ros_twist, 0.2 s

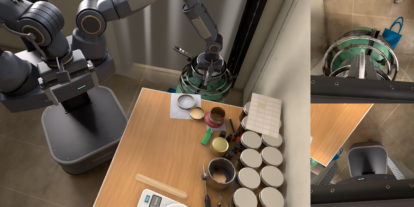R 386 38 898, 0 0 -100, 0 -100 0, 110. L 281 655 527, 0 1 -100, -70 -71 0, 10. Camera 858 51 1387, -53 27 -80, 49 87 -3

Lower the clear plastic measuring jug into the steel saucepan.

right_twist: {linear: {x: 0.000, y: 0.000, z: 0.000}, angular: {x: 0.00, y: 0.00, z: 0.00}}
right_gripper: {position: 0.110}
left_twist: {linear: {x: -0.004, y: -0.001, z: -0.006}, angular: {x: 0.00, y: 0.00, z: 0.00}}
left_gripper: {position: 0.000}
